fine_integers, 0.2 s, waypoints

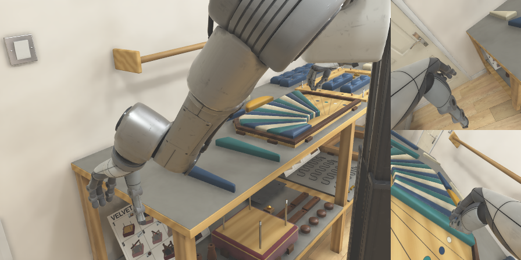R 40 -752 909, 33 2 -94, 91 25 33, 0, tips 18 45 134, 25 57 136, 6 54 135, -11 56 131. L 480 398 974, 0 0 -100, -91 42 0, 104, tips 9 10 133, 25 -112 135, 6 -113 135, -11 -113 131. Base. Camera 150 985 1403, 25 -89 -38, -97 -24 -7
4002,-75208,90862,17498,22763,3261,0,1763,4495,13395,2468,5680,13555,633,5409,13491,-1127,5558,13147,48029,39818,97386,-16858,26492,-47,10370,876,995,13308,2488,-11243,13486,649,-11259,13531,-1136,-11320,13131,0,0,0

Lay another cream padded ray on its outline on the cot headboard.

4308,-75098,90785,17479,23053,3053,0,1773,4541,13371,2460,5621,13496,674,5535,13486,-1128,5705,13148,48006,39821,97404,-16861,26498,-35,10370,876,995,13308,2488,-11243,13486,649,-11259,13531,-1136,-11320,13131,3,-1,1
